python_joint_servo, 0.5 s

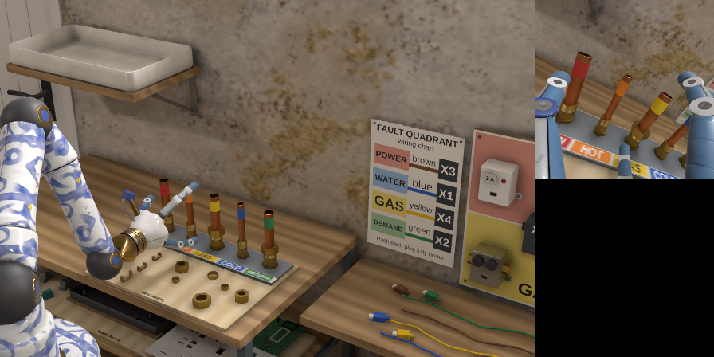R joints -39 48 -29 140 15 -89 115, 584 65 122, 100 5 1, 5 -100 -6, 142, tips 0 -83 146, 70 41 147, -70 40 147. Torso joints 524. Base. Camera -629 -1033 994, 74 51 -44, 56 -83 -2
arm.servo_j([-0.688, 0.845, -0.507, 2.437, 0.265, -1.548, 2.013])
arm.gripper.move(0.142)
arm.move_thumb(0.000, -0.083, 0.146)
arm.move_index(0.070, 0.041, 0.147)
arm.move_middle(-0.070, 0.040, 0.147)
torso.move(0.524)
base.move(0.000, 0.000, 0.000)

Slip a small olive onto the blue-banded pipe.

arm.servo_j([-0.811, 0.646, -0.606, 2.429, 0.236, -1.072, 1.710])
arm.gripper.move(0.112)
arm.move_thumb(0.000, -0.064, 0.147)
arm.move_index(0.054, 0.031, 0.147)
arm.move_middle(-0.053, 0.031, 0.147)
base.move(0.000, 0.000, -0.001)
